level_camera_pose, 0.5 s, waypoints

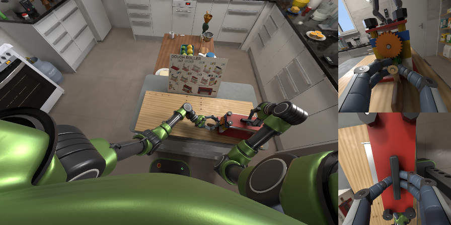R 482 617 273, 0 100 0, -19 0 -98, 9, tips 0 -11 144, 12 16 146, -12 16 146. L 326 721 297, 99 8 -10, -12 31 -94, 8, tips 0 12 143, 12 -13 146, -12 -13 146. Base. Head 8 62. Camera 1696, 0 88 47, 100 0 0
R620654318500600500481500402009t500500500i500500500m500500500 L581680324599508490488531406008t500500500i500500500m500500500 B500500500 E500500

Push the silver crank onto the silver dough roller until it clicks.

R620654318500600500481500402000t500508495i500492497m500492497 L581680324599508489488531406000t500492496i500508497m500508497
